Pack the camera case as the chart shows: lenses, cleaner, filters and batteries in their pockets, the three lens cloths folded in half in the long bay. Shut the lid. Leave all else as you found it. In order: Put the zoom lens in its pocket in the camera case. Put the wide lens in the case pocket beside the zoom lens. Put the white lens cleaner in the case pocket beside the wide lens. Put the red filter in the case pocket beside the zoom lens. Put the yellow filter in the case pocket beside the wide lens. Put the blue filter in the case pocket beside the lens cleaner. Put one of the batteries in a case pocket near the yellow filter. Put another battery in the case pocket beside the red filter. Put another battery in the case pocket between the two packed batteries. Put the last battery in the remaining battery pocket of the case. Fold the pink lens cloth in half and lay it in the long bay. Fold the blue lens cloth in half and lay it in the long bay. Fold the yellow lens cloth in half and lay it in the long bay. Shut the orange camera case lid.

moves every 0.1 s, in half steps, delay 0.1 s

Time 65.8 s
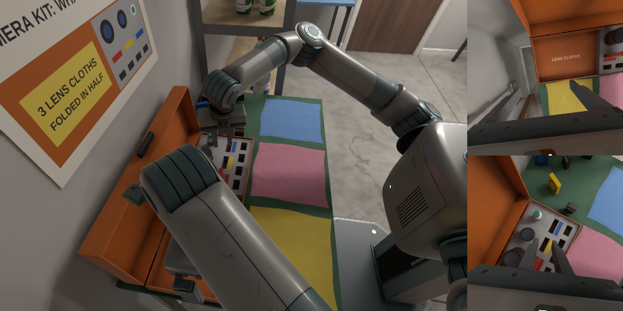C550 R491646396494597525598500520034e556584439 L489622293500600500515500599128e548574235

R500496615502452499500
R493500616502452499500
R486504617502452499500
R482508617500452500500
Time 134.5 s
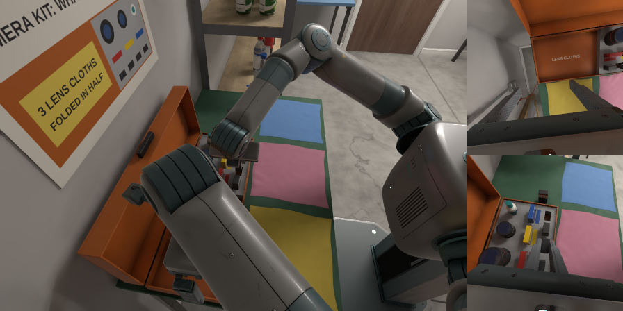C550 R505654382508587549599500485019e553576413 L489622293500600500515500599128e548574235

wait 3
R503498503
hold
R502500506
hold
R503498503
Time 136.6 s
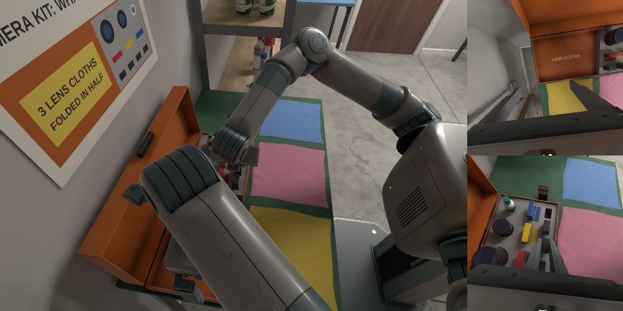C550 R505659382508587549599500485019e551578414 L489622293500600500515500599128e548574235

R501514502
R503512500
R503512500
R503512500
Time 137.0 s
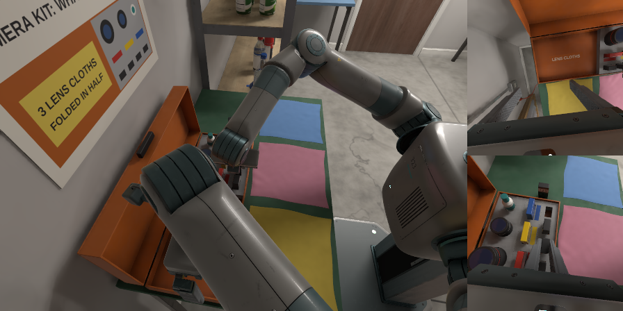C550 R505661382508587549599500485019e551580414 L489622293500600500515500599128e548574235

R501514502
R501514502
R501514502
R503512500
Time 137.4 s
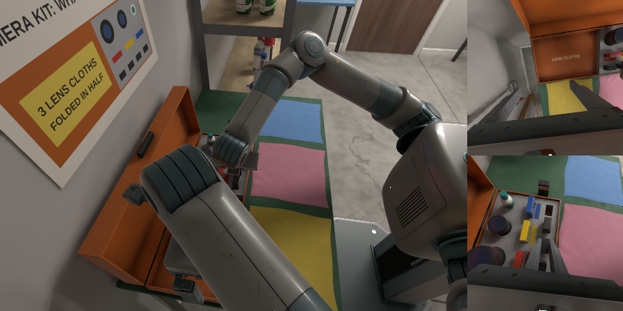C550 R505664382508587549599500485019e550581414 L489622293500600500515500599128e548574235

R503508500
R501498502
hold
hold
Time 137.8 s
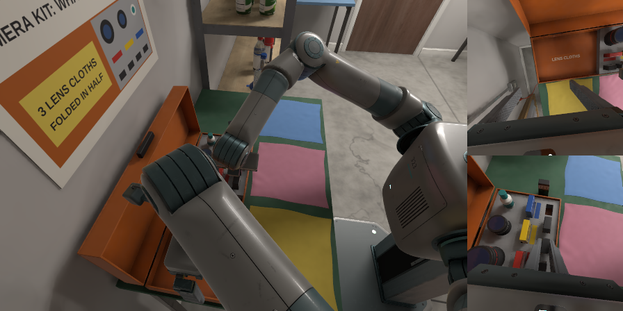C550 R505664382508587549599500485019e550582414 L489622293500600500515500599128e548574235

hold
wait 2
R503498500500500500507
hold
hold
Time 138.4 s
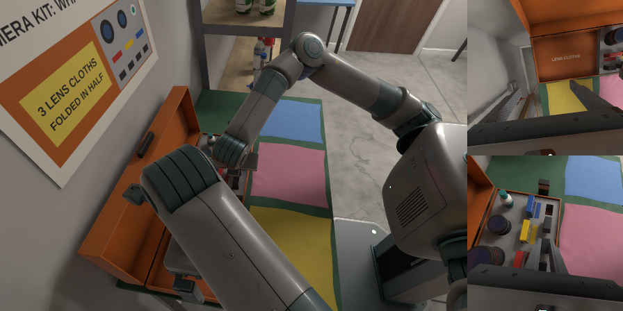C550 R505664382508587549599500485024e550582414 L489622293500600500515500599128e548574235

hold
R504492502
R503484500
R503468500
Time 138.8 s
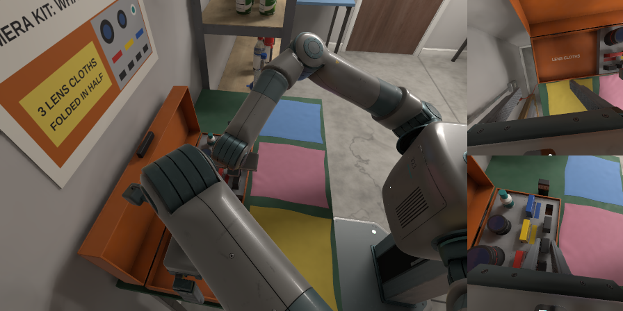C550 R505664382508587549599499485026e550582414 L489622293500600500515500599128e548574235

R502456499
R502442499
R502434499500498500507
R502436506499494498500
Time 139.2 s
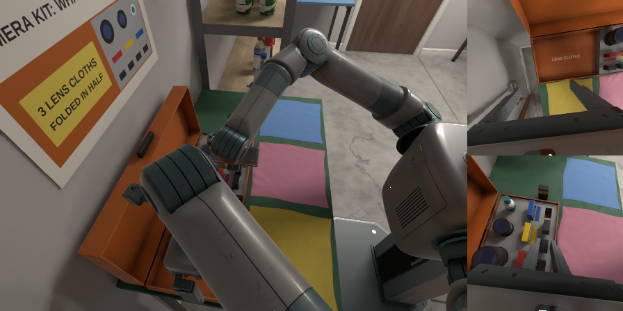C550 R505657382508587549599500485026e551579414 L489622293500600500515500599128e548574235

R503444513496486498500
R504458527495476497500
R505470542493468495500
R507480551492462493500
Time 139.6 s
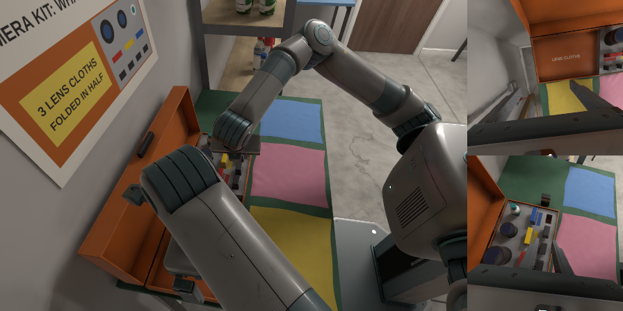C550 R505649384505588548600498493033e554575416 L489622293500600500515500599128e548574235

R507486556489458493500
R508490558489454493500e528494583
R506492559489454493500
R508492558491454492500
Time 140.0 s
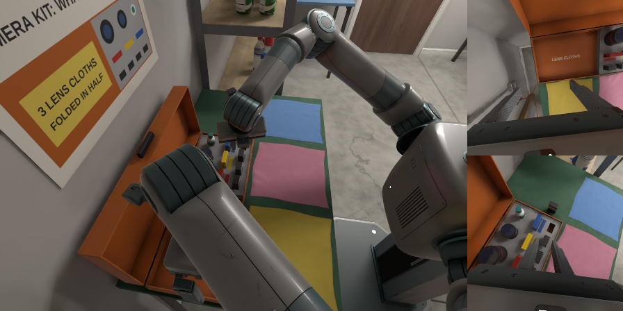C550 R506647392498590543598495517033e558573429 L489622293500600500515500599128e548574235

R508492558491454492500
R509492559489454493500
R509492559489454493500
R509492559489454493500
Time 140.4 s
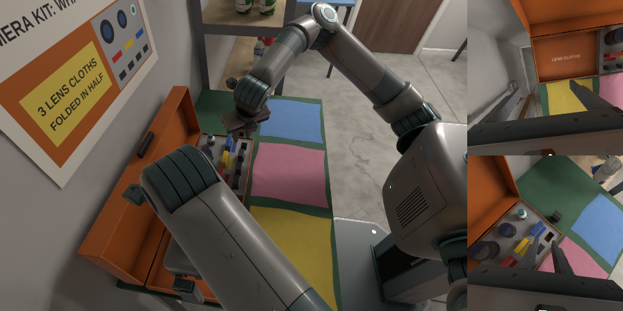C550 R507646401491592537591492542033e564573442 L489622293500600500515500599128e548574235

R507494556489454493500
R507496553491454492500
R504498550491454492500e534524568
R502502547491454492500e533526563
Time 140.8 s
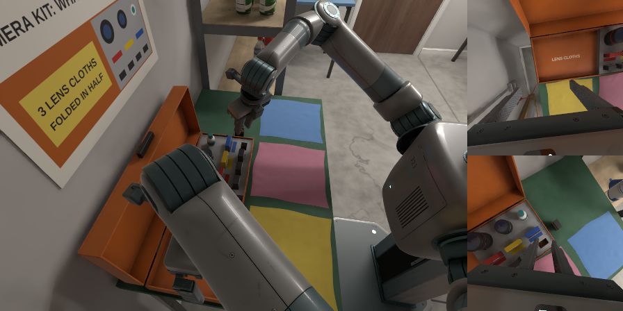C550 R508645410486595529576492564033e570576456 L489622293500600500515500599128e548574235

R499504547489454493500
R499506544489454493500
R498506542489454493500
R498506542491454495500
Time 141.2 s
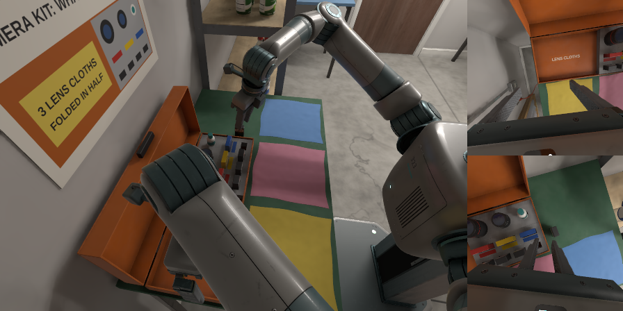C550 R507646418484597519557493582033e575581466 L489622293500600500515500599128e548574235

R498506542491454495500
R498506542491454495500
R498508542491456492500
R499512537492460493500
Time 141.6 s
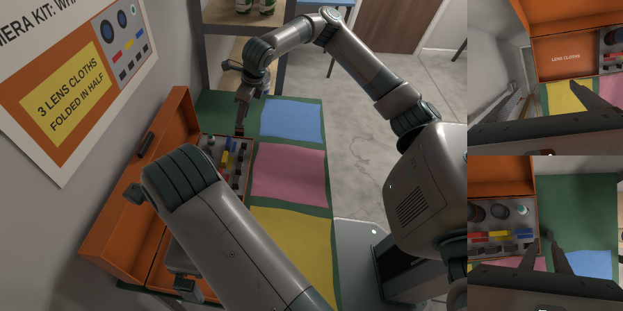C550 R507647424484598510534497594033e580587475 L489622293500600500515500599128e548574235

R499518531492466493500
R499526524495474497500e508526519
R498534517496482498500e503524513
R498542510e499522508
